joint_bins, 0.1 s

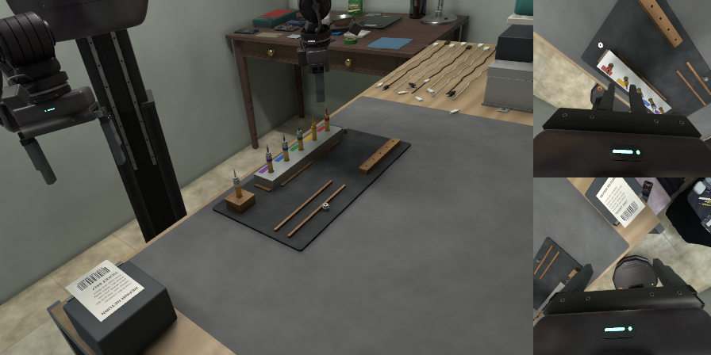R joints 10 -4 -24 112 2 -113 32, 460 -53 220, 16 7 -99, -16 -98 -10, 110. L joints 17 112 -58 122 -46 -1 -4, 254 464 150, 0 0 -100, 93 -38 0, 25. Torso joints 838. Base. Camera 1133 91 539, -82 20 -54, 31 94 -13

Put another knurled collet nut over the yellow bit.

128 128 128 128 128 128 128 255 127 128 118 118 137 133 131 58 128 128 128 128
